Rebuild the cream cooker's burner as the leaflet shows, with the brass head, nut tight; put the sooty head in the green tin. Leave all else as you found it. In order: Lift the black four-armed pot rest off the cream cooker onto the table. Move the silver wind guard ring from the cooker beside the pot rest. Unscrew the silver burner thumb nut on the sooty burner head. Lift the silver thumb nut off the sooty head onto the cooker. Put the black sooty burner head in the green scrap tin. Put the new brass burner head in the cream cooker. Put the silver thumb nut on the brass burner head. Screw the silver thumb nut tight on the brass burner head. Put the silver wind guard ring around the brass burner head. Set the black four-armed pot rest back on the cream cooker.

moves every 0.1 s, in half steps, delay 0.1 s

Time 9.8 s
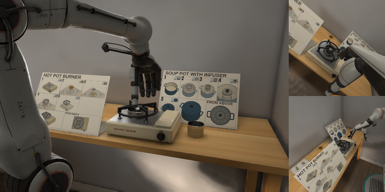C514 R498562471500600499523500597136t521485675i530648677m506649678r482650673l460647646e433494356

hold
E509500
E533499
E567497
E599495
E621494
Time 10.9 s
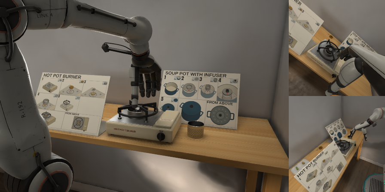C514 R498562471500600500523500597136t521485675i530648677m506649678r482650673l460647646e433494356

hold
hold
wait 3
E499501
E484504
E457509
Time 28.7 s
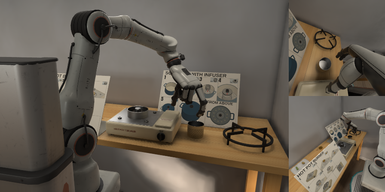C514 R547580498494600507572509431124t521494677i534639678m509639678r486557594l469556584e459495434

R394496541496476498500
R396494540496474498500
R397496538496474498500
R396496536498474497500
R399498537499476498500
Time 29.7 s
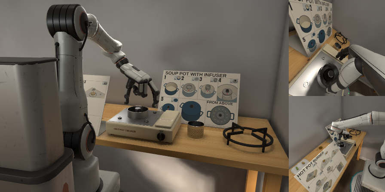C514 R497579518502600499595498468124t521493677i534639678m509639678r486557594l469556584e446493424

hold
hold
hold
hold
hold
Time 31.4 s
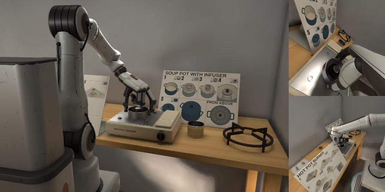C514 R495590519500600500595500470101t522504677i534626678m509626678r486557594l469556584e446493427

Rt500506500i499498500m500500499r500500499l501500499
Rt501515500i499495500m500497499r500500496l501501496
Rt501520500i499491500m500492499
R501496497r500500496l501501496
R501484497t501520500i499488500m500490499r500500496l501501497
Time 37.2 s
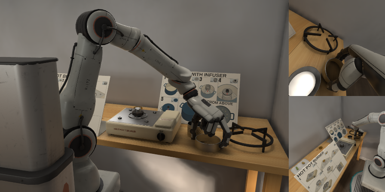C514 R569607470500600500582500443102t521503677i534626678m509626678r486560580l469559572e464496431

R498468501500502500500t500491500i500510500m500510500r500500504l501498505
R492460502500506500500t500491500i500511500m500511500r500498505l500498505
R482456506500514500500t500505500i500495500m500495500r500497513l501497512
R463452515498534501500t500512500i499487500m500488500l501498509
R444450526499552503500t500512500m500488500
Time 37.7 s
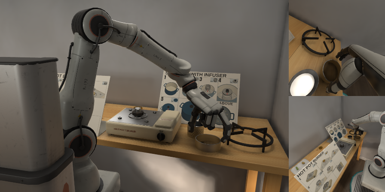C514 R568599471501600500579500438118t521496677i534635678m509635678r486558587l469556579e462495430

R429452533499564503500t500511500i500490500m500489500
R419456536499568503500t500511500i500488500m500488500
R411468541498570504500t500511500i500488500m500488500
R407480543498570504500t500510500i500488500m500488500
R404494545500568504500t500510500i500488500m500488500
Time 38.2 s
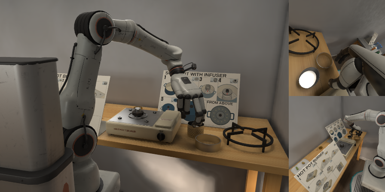C514 R548586480502600500531500405076t521516677i533613678m509613678r486557593l470555585e463497437

R402500546500568504500t500510500i500488500m500488500
R402502546499568505500t500510500i500494500m500495500
R403498548501568506500t500510500i500495500m500495500
R406492553501566506500t500500499i500498500m500498500
R409486558500566504500t500505499i500494499m500493499r500500498l500500498
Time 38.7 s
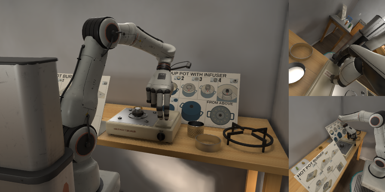C514 R523585493502600500468500405046t521532677i534599678m509599678r486557593l470555585e466500445

R416484566500564504500t500503500i500498500m500498500r500500501l500500499
R423482571502562503500t500505500i500499500m500499500r499500500
R434482569502556503500t501511498i499495499m500496498r500501497l500501497
R443484561504548502500t499500500i500500501m500501500r500500501l500500501
R458490548504536502500t500498501i500502501
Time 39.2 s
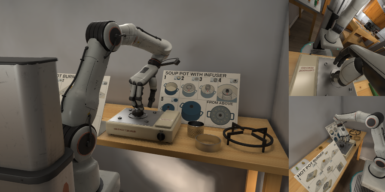C514 R501581511501600498421500438035t522538676i533594678m509594677r486557592l470556583e467503451

R472494531504524502500
R486498515504512502500
hold
hold
hold
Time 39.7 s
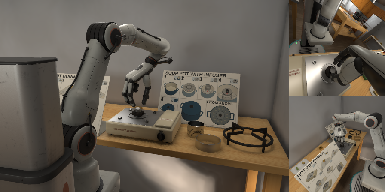C514 R495580519500600499411500455038t521536677i533596679m509596678r486557594l469555585e467503453

hold
hold
hold
R502498496
hold
hold
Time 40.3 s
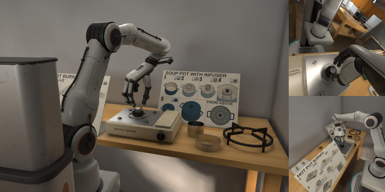C514 R495580519500600500411500455038t522536677i533596679m509596678r486557594l469555585e467503452

hold
R495510496
R494522494t500504500i500495499m500498500
R495528496t500506500i500493499m500495500
R499528498i500494500
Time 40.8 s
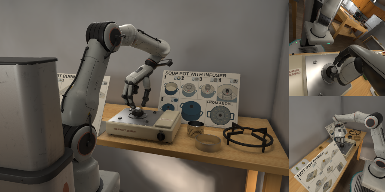C514 R494583518500600499411500455034t522539677i533593678m509595678r486557594l469555585e467503452

R499520498t500505500i500496500m500495500
Rt500504500i500496500m500495500
R499500498t500499500i500495500m500495500
Ri500495500m500495500
Ri500495500m500501500
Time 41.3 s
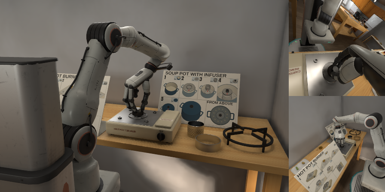C514 R494587518500600499411500455024t522542677i533586678m509587678r486557594l469555585e467503453

R501498497t500508498i500499499m500499499r500500499l501500499
Rt500513497i499498498m500497498r500500496l501501496
Rt501515497i499497498m500494498
Rt501511498m500496499r500500496l501501496
Rm499495498r500500496l501501496
Rt501514496i499494498m499493497r500500496
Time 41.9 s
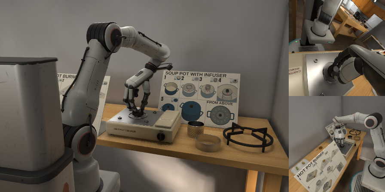C514 R495587518500600500411500455021t522544677i533585678m509587678r486557590l470556581e467503453

R498498497500492500500t502523492i498489496m499489495r500501496l500501497
R499498498500484500500t503529490i498486496m500486494r500501496l500501497
R499498498500470500500t503529490i498487496r500501496l500501497
R498498497500458500500r499501496l500501497
R498498497500448500500
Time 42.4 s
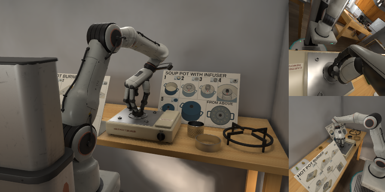C514 R495587518500600500417500444019t522545676i534584678m509586677r486558583l470558575e467504454

R498498497500444500500r499502498l500501498
R498498497499462498500
hold
Rr500502499
R498498497498500501500
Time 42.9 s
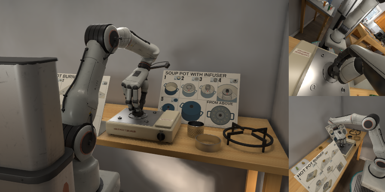C514 R495587518500600501442501418019t522545677i534583677m509586677r486560580l469559572e464504457

hold
hold
R498498497500494500500t502527491i498489496m499489495
R498498497500482500500t502523493i498491497m499490496
R500500496500448500500t501520494i498493498m499492497
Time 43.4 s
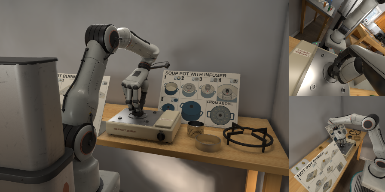C514 R495587518500600500444500417019t522545677i534583677m509586677r486561580l469559572e464505457

R500500496500416500500t501518495m500493497
R498500497499400498500t501517495i499494498
R498500497499394498500t501516495i499495498m500494497
R500502496499394498500t500516496m499495498
R500502496499396498500t500515496i499496499
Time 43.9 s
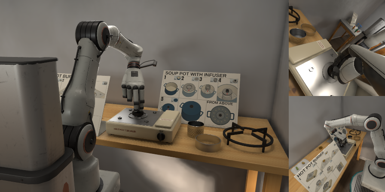C514 R495587519499600501514501401020t522543677i533583677m509585677r486561580l469559572e456501454

R500500496499396498500m500496499
R500502496501396497500
R500502496502396499500t499515496m500497499
R500502496502396499500t499514496
R500502496502394499500
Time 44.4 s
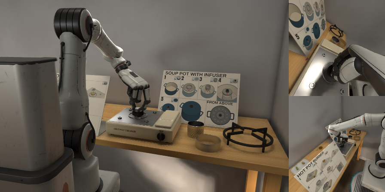C514 R495587519499600500590501457020t523543677i533584678m509585677r486561580l469559572e447494431

R501502495503400498500t499510498i500497499m500497499
R501502495503426498500t500503500i500499500m500499500
R501500495503452498500t500499500i500501500m500501500
R501502495503478498500t499499500m500501500
Rt499498500i499501500m500502500
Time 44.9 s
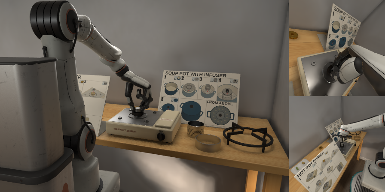C514 R495587519500600499594500533022t524542677i534585678m508586678r486561580l469559572e443493407

Rt499498500i499502500m500503500
R500500500500500500500t499495500i500507500m500507500r500499502l500499502
Rt499497499i500508499r500500505
Rt499499499i501505500r500497508l501497507
Rr500498505l501499504
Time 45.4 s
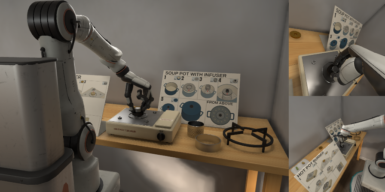C514 R495587519501600500594500535034t522537677i533592678m509592678r486560582l469559574e442493406

Rt499501500m500501500r500500503l501498507
Rr500500503l501499506
R500500500
Rr500500503
Rr500500503l500500501
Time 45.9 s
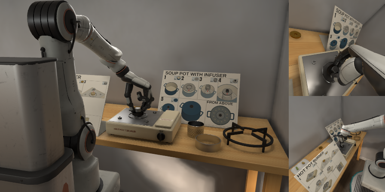C514 R495587519501600500594500535034t521538676i534594678m509594678r486559590l470556583e442493406

Rr500499502
Rr500499502
R500498500501502502500r500499501
R500498500501508502500r500499501
R502500499500532500500
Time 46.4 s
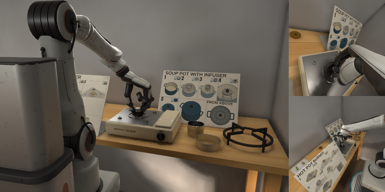C514 R495587519500600500594500534034t521539676i534594678m509594678r486558593l469556584e442493406

R502500499498570501500
R502502499498596501500
R500502500497604499500
R500502500496608500500
R500500500497608502500
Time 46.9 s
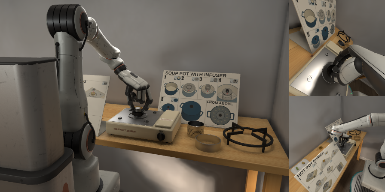C514 R495587518500600501592500461034t521539676i534594678m509594678r486557594l469556584e446493425

R502502499497608502500
R501502497497608502500
R502502499497608502500
R502500499498608504500
R501500497499608503500
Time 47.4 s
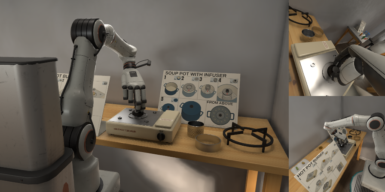C514 R495587518501600500515500401034t521539676i534594678m509594678r486557594l469556584e454500452

R501498497499608503500
R499498498499604503500t500504500i500495500m500496500
R501498497501600502500
R501496497501590502500t500504500i500495500m500496500
R501496497504568502500t500504500i500495500m500495500
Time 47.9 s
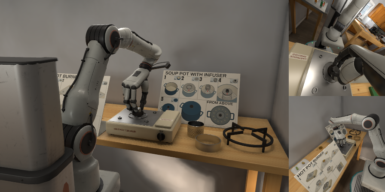C514 R494587518501600499426500432027t521542676i534590678m509591678r486557594l469556584e465505457

R499496498504544502500t500499500i500495500
R498496497504522502500i500495500m500495500
Ri500499500m500495500
Rm500495500
Rt501505499i499497499m500499499
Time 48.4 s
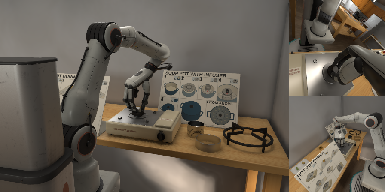C514 R494587518500600500410500456023t521541677i534585678m509585678r486557594l469556584e467503453

R502498499t501510498i499495499m500498498r500501496l501501497
Ri499495498m500497497r500500496l501501496
R502498499500496500500i499495498m500496498r500500496
R499498498500490500500i499494498m500495498r500500496l501501496
R501498497502466499500r500500496
R501498497502432499500r500501496l501501497
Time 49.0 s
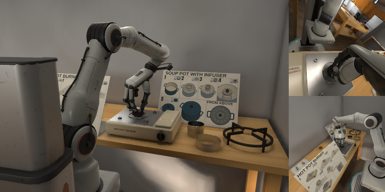C514 R494587518500600500412500452020t522543676i534584678m509585678r486557589l470557580e467503453

R501500497499410498500t500508498r500501496l500501497
R502500499498400497500t500510498m500495498r499501496l500501497
R502500499498394497500t500511497i499494498m500495498r499501496l500501497
R502500499498392497500t501512497l500501497
R502500499498392497500r500502498l500501498
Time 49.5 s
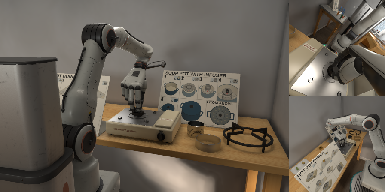C514 R495587518500600502474501403019t521543676i534583678m509585678r486558582l469559575e461503457

R501500497499392498500r500502498
R502500499499392498500
R502500499501394497500
R499500498501394497500
R499500498501392497500
